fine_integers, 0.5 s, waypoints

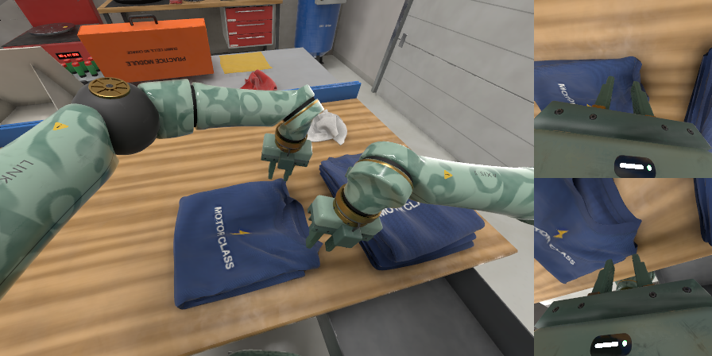R 352 -97 917, -4 24 -97, -1 -97 -24, 33. L 544 -9 909, 7 15 -99, -1 -99 -15, 31. Base. Head 3 49. Camera 159 3 1335, 66 3 -75, 5 -100 0
35179,-9678,91661,-29014,126,642,3252,54378,-872,90916,-29910,268,-1108,3073,0,0,0,492,8503

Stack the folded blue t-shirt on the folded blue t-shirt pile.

34894,-8559,90717,-28845,5528,90,4003,54830,-445,90015,-30256,5890,-334,3924,5,6,2,496,8502
